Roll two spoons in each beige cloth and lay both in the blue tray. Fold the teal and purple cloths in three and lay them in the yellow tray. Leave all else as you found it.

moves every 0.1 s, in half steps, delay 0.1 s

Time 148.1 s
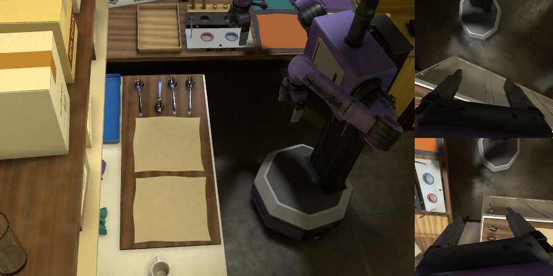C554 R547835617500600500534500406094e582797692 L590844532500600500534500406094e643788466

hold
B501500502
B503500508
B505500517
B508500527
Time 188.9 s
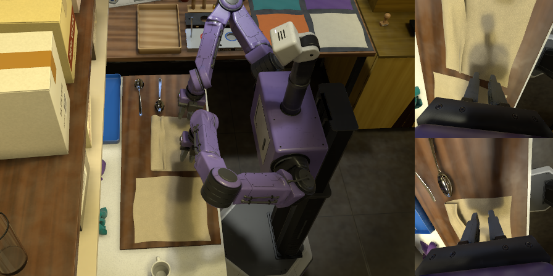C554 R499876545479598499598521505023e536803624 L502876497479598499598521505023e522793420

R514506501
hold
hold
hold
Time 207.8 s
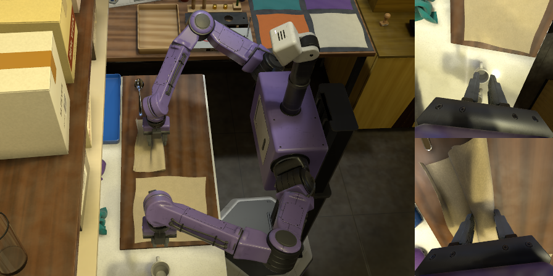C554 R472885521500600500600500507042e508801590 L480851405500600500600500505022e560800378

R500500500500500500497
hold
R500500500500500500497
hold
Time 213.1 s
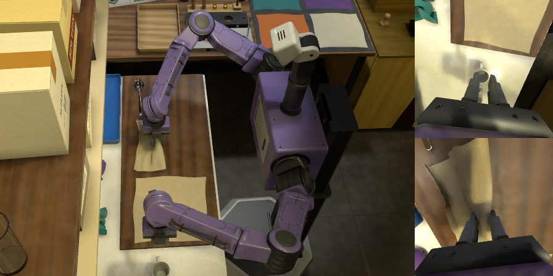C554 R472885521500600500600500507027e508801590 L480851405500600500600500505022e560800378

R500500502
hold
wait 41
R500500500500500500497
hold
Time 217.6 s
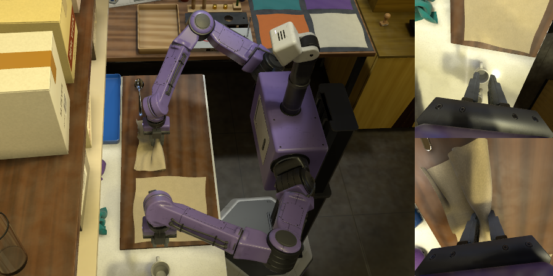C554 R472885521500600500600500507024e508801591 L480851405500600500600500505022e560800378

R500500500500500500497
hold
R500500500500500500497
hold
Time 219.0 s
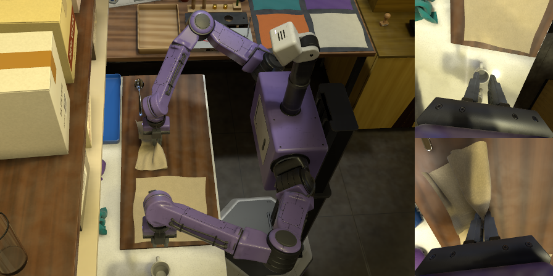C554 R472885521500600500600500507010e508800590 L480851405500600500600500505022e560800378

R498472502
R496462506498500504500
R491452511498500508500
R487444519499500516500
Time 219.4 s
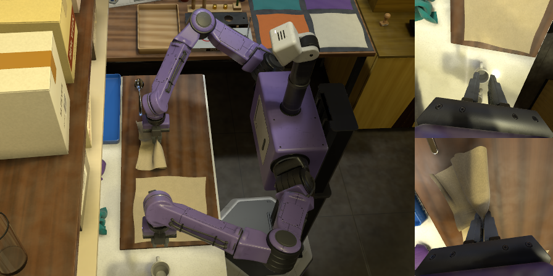C554 R471880522499600500600501507010e510798592 L480851405500600500600500505022e560800378

R480440529499500518500e528478536
R474438540499500522500e533482544
R467442550497500522500
R460450561499500522500
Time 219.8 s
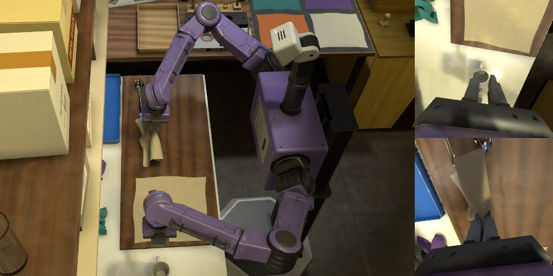C554 R468871527488599499599512507010e515795598 L480851405500600500600500505022e560800378

R454458569499500522500
R449466575499500522500
R445474580499500522500
R441480580499500522500e531526554
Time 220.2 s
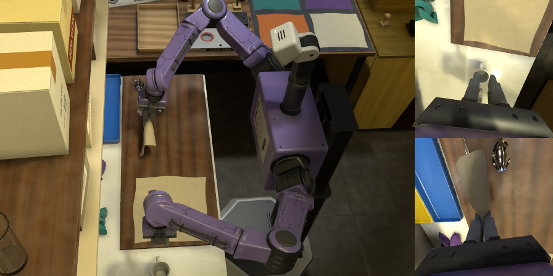C554 R460865538476597498597524507010e520795606 L480851405500600500600500505022e560800378

R439488580499500522500
R439494576499500522500
R440498572499500522500
R442502568499500522500
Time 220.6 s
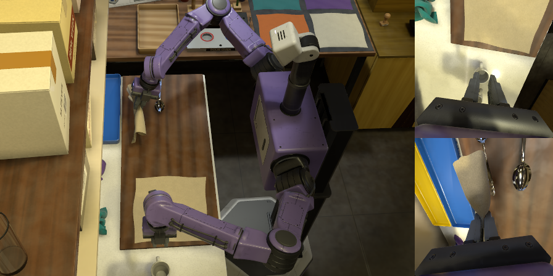C554 R451864550465594497594535507010e524800613 L480851405500600500600500505022e560800378

R446504559499500524500
R449506553499500524500
R457506545497500524500
R462506538497502522500
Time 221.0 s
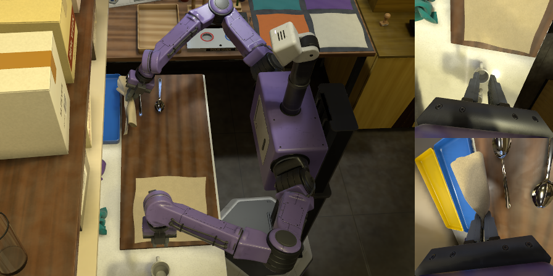C554 R442865558454589497589546507009e527804618 L480851405500600500600500505022e560800378

R470506530497500522500
R475504524499500522500
R485504515
R493500508501500510500
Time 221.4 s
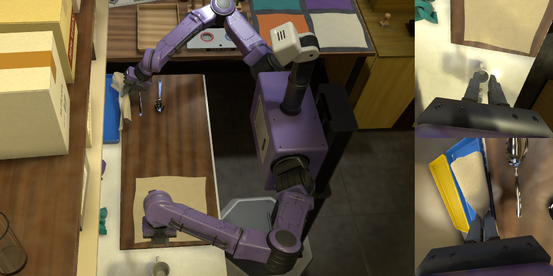C554 R438866562445583496583555506009e530806621 L480851405500600500600500505022e560800378

hold
hold
hold
hold
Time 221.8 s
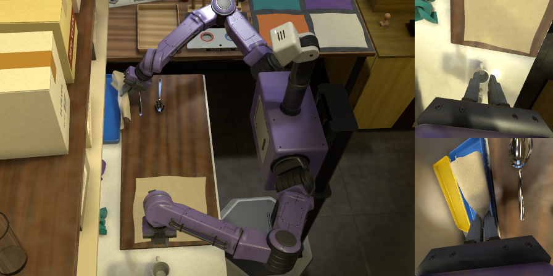C554 R438866563443582496582557506009e530807621 L480851405500600500600500505022e560800378

R500500500
hold
hold
hold
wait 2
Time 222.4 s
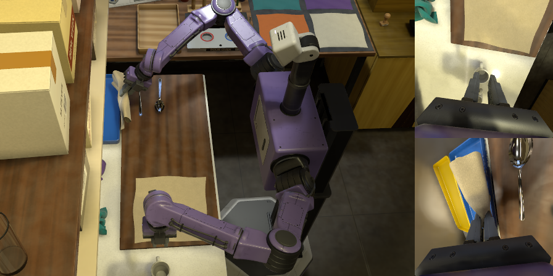C554 R438866563443582496582557506009e530807621 L480851405500600500600500505022e560800378

hold
R498506498
R496512498
R492522498
R488526499e488510495
R482530499e484514493
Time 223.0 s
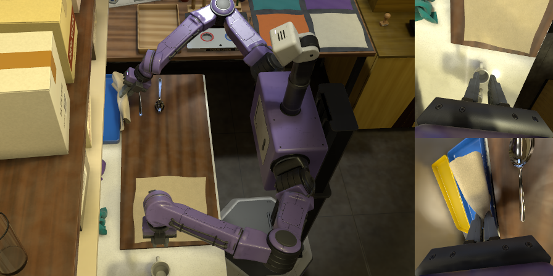C554 R437869563443582496582557506009e529807620 L480851405500600500600500505022e560800378

R476532499
R468532498
R462532498
R456528497
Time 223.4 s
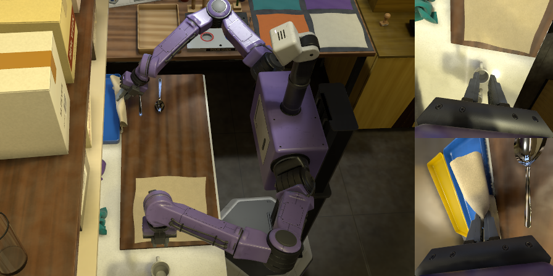C554 R432873562443582496582557506009e525809618 L480851405500600500600500505022e560799378

R454528495
R450524495
R450524497
R450522495
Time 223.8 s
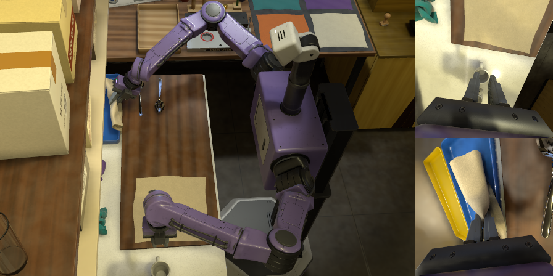C554 R425878562444582496582557506009e520810613 L480851405500600500600500505022e560799378

R452522497
R454520497
R456518497
R460516496
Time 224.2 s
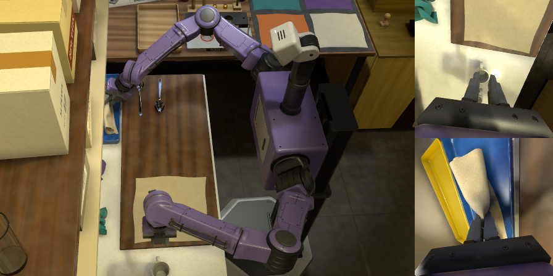C554 R417881561444582496582557506009e515811608 L480851405500600500600500505022e560799378

R464512496500500502500
R468510498
R474506498e485514483
R482504499
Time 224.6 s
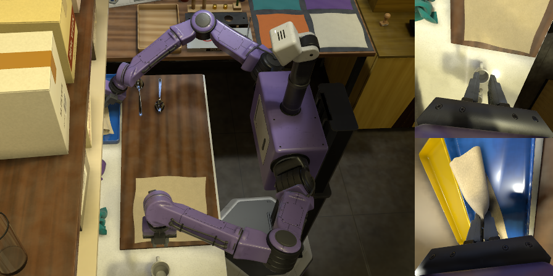C554 R412883561443582496582557506009e512813604 L480851405500600500600500505022e560800378

hold
hold
hold
hold
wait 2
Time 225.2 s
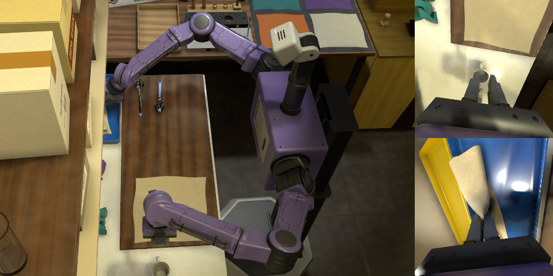C554 R411884561443582496582557506009e511814604 L480851405500600500600500505022e560800378

hold
R502498502500504496500
R504500502499506490500
R504500502499510486500
R506500500501510486500
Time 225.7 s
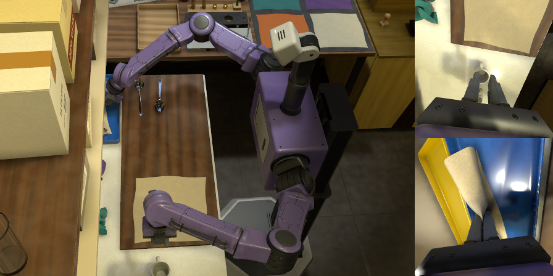C554 R411884561446584497584554504007e511814603 L480851405500600500600500505022e560800378

R506500500501510486500
R506498500501510486500
hold
hold
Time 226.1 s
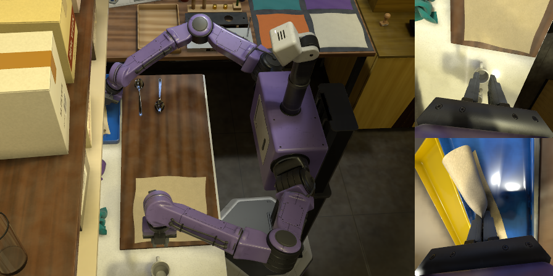C554 R412884561452588500588548500007e509813600 L480851405500600500600500505022e560800378

R502500500
hold
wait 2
R496498500500500500514
R494496500500500500525
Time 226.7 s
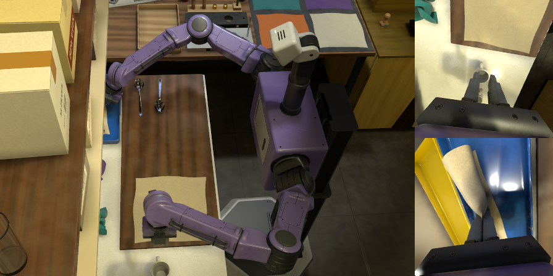C554 R412884561453588501588547499007e509813599 L480851405500600500600500505022e560800378

R490494501
R492492500
R500484500
R510470499
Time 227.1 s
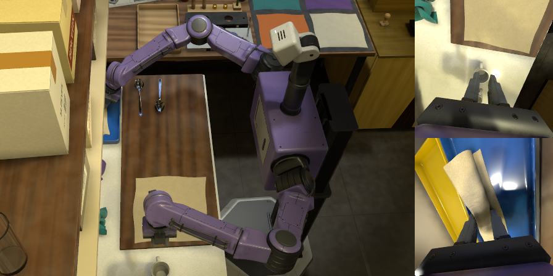C554 R411883561453588500588547499032e508813598 L480851405500600500600500505022e560800378

R520458499
R526450498500500500503
R526450500e519476521
R524454501e517480519
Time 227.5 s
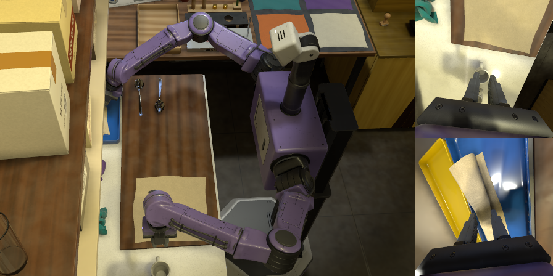C554 R413877561453588501588547499035e511809601 L480851405500600500600500505022e560800378

R516468501e511490513
R510482499
hold
hold
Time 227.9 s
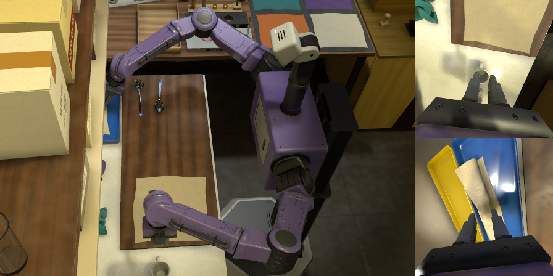C554 R416872561453588500588547499035e512808603 L480851405500600500600500505022e560800378

hold
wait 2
R508500503
R518500507500500496497
R533500512501498490500
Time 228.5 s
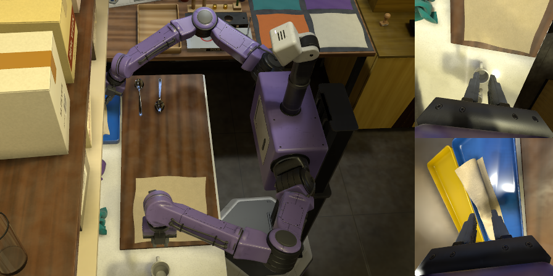C554 R417872561453588500588547499032e513807604 L480851405500600500600500505022e560800378

R545500517501498482500
R558502522501496476500
R566502526500494474500
R572502532500494474500
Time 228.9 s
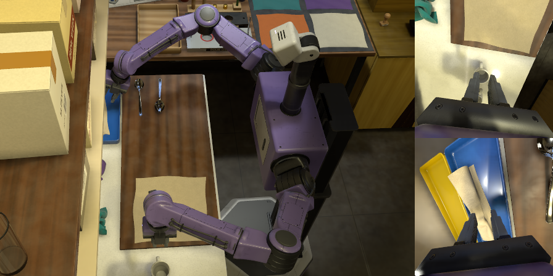C554 R424872564462593500593537501032e516806607 L480851405500600500600500505022e560800378

R576502535502494472500e530502536
R579504541502494472500
R581508543502494472497
R579514543500494472500
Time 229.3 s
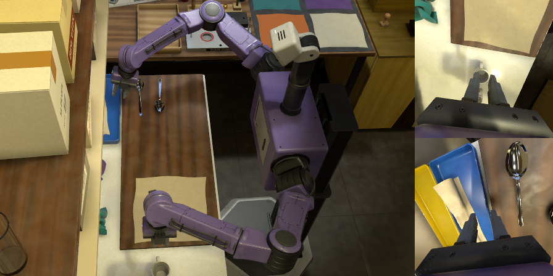C554 R436873570476597500597524504032e521806613 L480851405500600500600500505022e560800378

R577520543500494472500
R569530540500494472500
R560540534500494472500
R546546527500494474500
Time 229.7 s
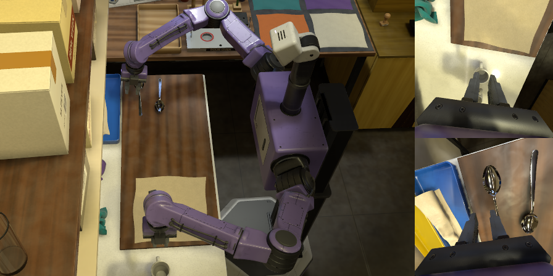C554 R447876576490599499599510507029e525808617 L481851405500600500600500505022e560800378

R533548518501494478500
R519544511501496484500
R510538505
hold
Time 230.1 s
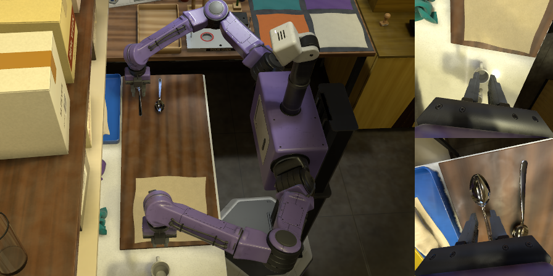C554 R451883578500600500600500510029e524809617 L480851405500600500600500505022e560800378

R502514502
hold
R500502502500500500497
R500500500
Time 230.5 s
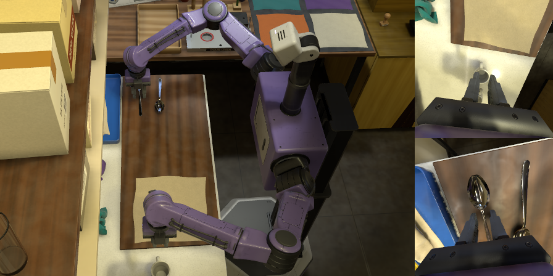C554 R451885579501600500600499510029e523810617 L480851405500600500600500505022e560800378

hold
hold
hold
R500500500500500500497
hold
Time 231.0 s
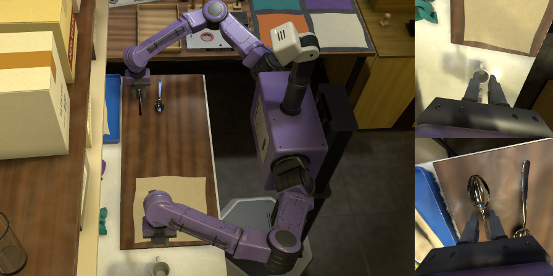C554 R451885579501600500600499510023e523810617 L480851405500600500600500505022e560800378

R500500500500500500497
hold
R500500500500500502497
hold
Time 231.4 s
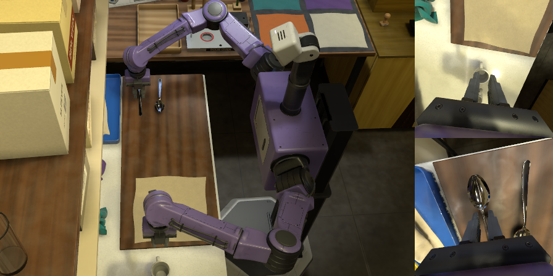C554 R451885579501600500600499510017e523810617 L480851405500600500600500505022e560800378

R502498500500500500497
hold
R502500500500500500497
R500500500
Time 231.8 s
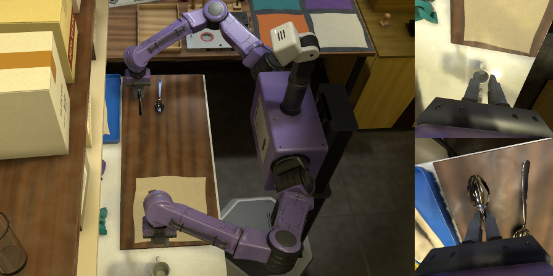C554 R452885579500600500600500510011e523810617 L480851405500600500600500505022e560800378

R500500500500500500497
hold
R500500500500500500497
hold
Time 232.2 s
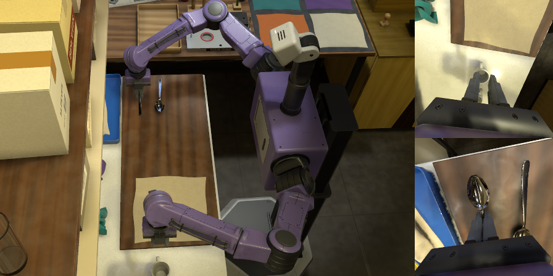C554 R452885579500600500600500510006e523810617 L480851405500600500600500505022e560800378

hold
R500500500500500500507
hold
hold
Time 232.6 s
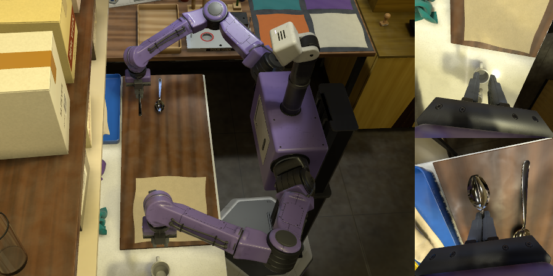C554 R452885579500600500600500510006e523810617 L480851405500600500600500505022e560800378

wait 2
R502488496e504500504
R505476492e504498504
R509464481500502500500
R512460469
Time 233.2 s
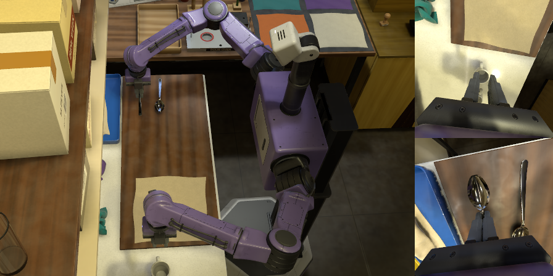C554 R452883578500600500600500510006e524809617 L480851405500600500600500505022e560800378

R513458453
R516460439
R517464425
R521466417
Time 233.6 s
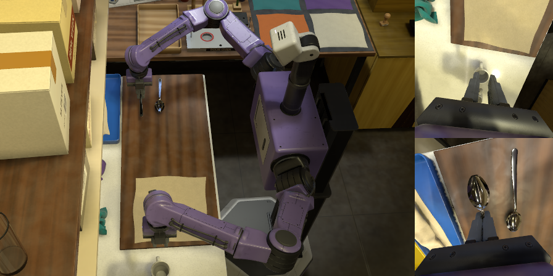C554 R454876569500600500600500509006e523806615 L480851405500600500600500505022e560800378

R522470404e478474465
R524472396e473476460
R525476386500502500500
R527480380
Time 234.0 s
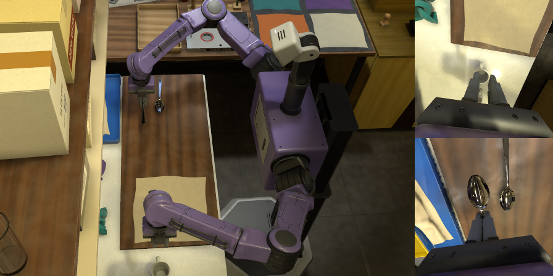C554 R458872554500600500600500509006e519802609 L480851405500600500600500505022e560799378

R526482374
R528484368e463474426
R530488364
R530490362
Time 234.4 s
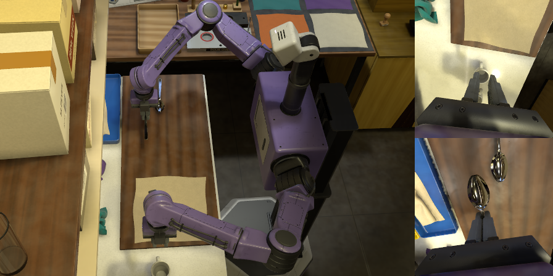C554 R462869534500600501600500508006e514797598 L480851405500600500600500505022e560800378

R529494360
R529496358e468486398
R531500356498502500500e471492394
R531502356e475498391
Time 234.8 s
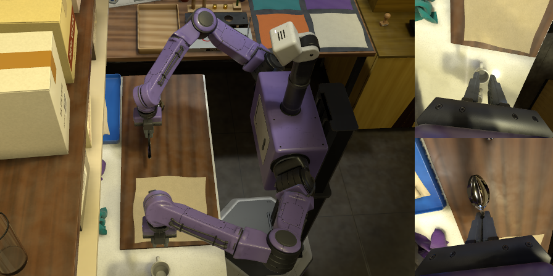C554 R466869513500600501600500508006e509794582 L480851405500600500600500505022e560799378

R529506358e479504389
R528508362e485508387
R528512366e491512388
R526514370e495518388
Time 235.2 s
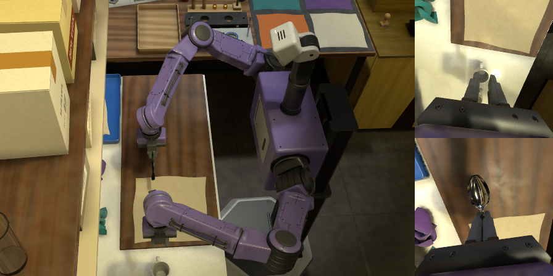C554 R471870491500600500600500507006e506795565 L480851405500600500600500505022e560800378

R525518378e499524392
R523518384e506526395
R521522392500502500500e510532401
R520526399e512538405
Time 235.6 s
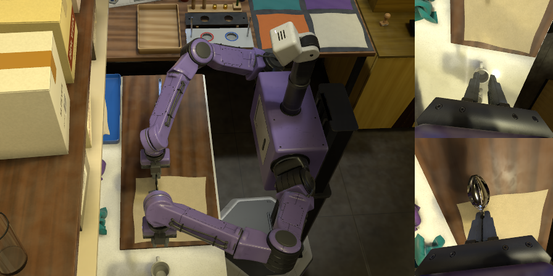C554 R474873473500600500600500507006e506799548 L480851405500600500600500505022e560800378

R518530409
R515532419
R512536433
R509538445
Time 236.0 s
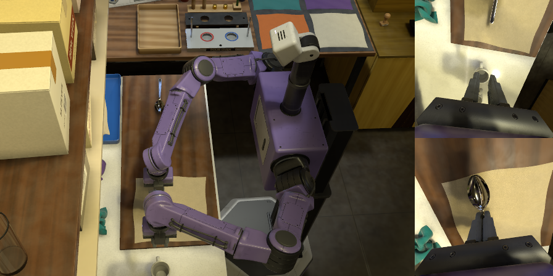C554 R477878459501600501600499506006e509805535 L480851405500600500600500505022e560800378

R506540462
R505538476
R501528488
hold
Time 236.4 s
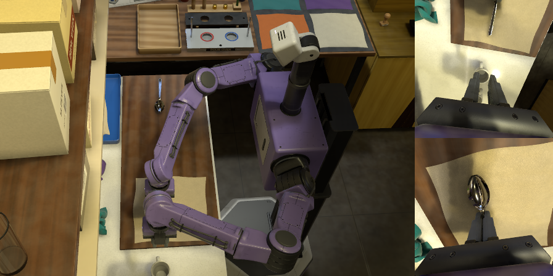C554 R478883454501600501600499506006e510809529 L480851405500600500600500505022e560800378

hold
hold
hold
R500500500500502500522
hold
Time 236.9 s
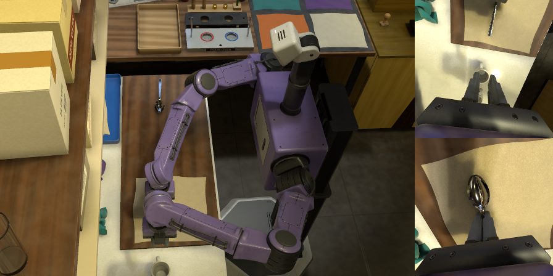C554 R478884454500600500600500506011e510810529 L480851405500600500600500505022e560800378

hold
hold
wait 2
R500478500
R500458502500502500500
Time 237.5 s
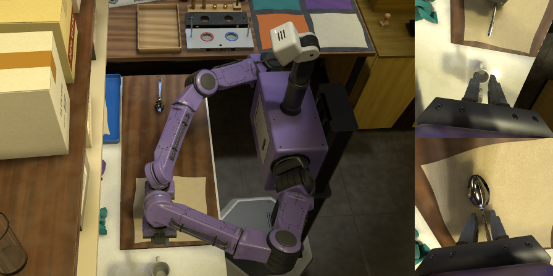C554 R478884454500600500600500505028e510810529 L480851405500600500600500505022e560800378

R500452506500516500500
R501460512500532500500
R499470520500544500500e499470520
R500476528500550500500e498468526
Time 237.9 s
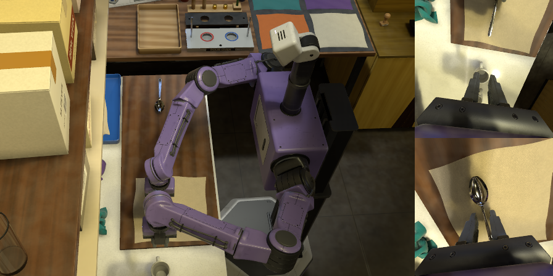C554 R478878455500600500600500496028e511805530 L481851405500600500600500505022e560800378

R498480536500552500500e496466534
R499482542500554500500
R499482548500554500500
R497482554500554500500
